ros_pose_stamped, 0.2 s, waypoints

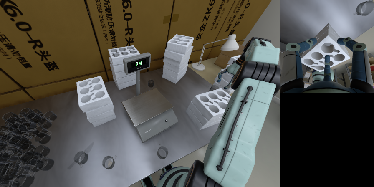R 321 -561 1031, -1 5 -100, -97 -23 0, 63, tips 0 -40 147, 34 19 147, -34 20 147. Base. Head -22 47. Camera 47 178 1506, 63 -26 -73, -38 -93 0
pose: {position: {x: 0.3214, y: -0.5606, z: 1.0312}, orientation: {x: -0.783, y: 0.622, z: 0.020, w: 0.016}}
gripper: {position: 0.0629}
thumb: {thumb_x: 0.0000, thumb_y: -0.0398, thumb_z: 0.1466}
index: {index_x: 0.0341, index_y: 0.0194, index_z: 0.1468}
middle: {middle_x: -0.0339, middle_y: 0.0199, middle_z: 0.1469}
base: {forward: 0.0000, left: 0.0000, turn_left: 0.000}
head: {pan: -0.387, tilt: 0.820}

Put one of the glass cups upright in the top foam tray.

pose: {position: {x: 0.3214, y: -0.5592, z: 1.0321}, orientation: {x: -0.783, y: 0.622, z: 0.020, w: 0.015}}
gripper: {position: 0.0634}
thumb: {thumb_x: 0.0000, thumb_y: -0.0399, thumb_z: 0.1466}
index: {index_x: 0.0342, index_y: 0.0195, index_z: 0.1467}
middle: {middle_x: -0.0342, middle_y: 0.0204, middle_z: 0.1467}
base: {forward: 0.0000, left: 0.0094, turn_left: 0.000}
head: {pan: -0.386, tilt: 0.820}
